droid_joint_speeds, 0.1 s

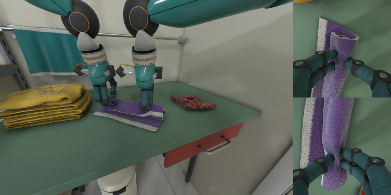R joints 95 30 -84 89 73 -78 89, 511 -2 914, 30 -5 -95, 94 -12 31, 8, tips 0 -22 146, 12 4 146, -12 2 147. L joints 116 46 -122 97 95 -41 -118, 540 129 915, 30 -6 -95, 94 -15 31, 10, tips 0 11 144, 12 -15 146, -12 -17 146. Torso joints 483. Base. Head 0 24. Camera 201 0 1073, 91 0 -41, 0 -100 0

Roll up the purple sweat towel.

[0.03, 0.06, -0.15, 0.51, -0.55, -0.02, 0.59, 1.00, 0.000, 0.000, 0.000, 0.000, 0.000, 0.000, 0.000, 0.000, 0.000, -0.01, 0.16, -0.03, 0.53, -1.27, 0.09, 1.16, 1.00, 0.000, 0.000, 0.000, 0.000, 0.000, 0.000, 0.000, 0.000, 0.000, 0.002, 0.000, 0.000, 0.00, 0.00, 0.00]
